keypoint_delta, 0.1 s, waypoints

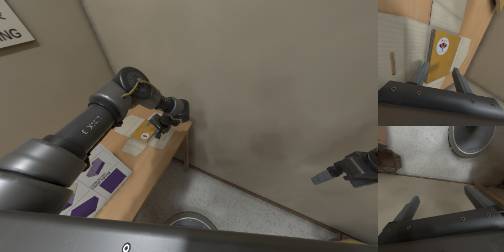R 465 416 128, 0 100 0, -100 0 7, 110. L -220 583 490, -65 71 28, -65 -71 28, 58. Camera 1463, 0 75 66, 100 0 0

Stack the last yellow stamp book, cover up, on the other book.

R500500499 L443421498533508546529503528
